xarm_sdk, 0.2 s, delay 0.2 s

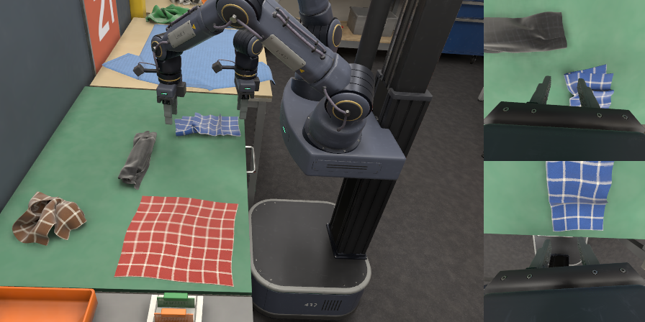R 308 -33 821, 1 2 -100, 13 -99 -1, 47. L 525 18 821, 0 -3 -100, -13 -99 3, 47. Base. Camera 367 1029 1443, -6 -79 -61, -100 1 7
right.set_servo_cartesian([307.8, -33.2, 821.4, -179.2, -0.9, 7.3])
right.set_gripper_position(362)
left.set_servo_cartesian([524.8, 18.5, 821.0, 178.5, -0.2, -7.7])
left.set_gripper_position(364)
base.move(0.0, 0.0, 0.0)

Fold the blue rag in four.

right.set_servo_cartesian([302.2, -18.7, 821.3, -180.3, 0.0, -0.1])
left.set_servo_cartesian([531.1, 15.5, 821.2, 179.7, 0.4, -0.2])
base.move(-0.1, -0.1, 0.0)
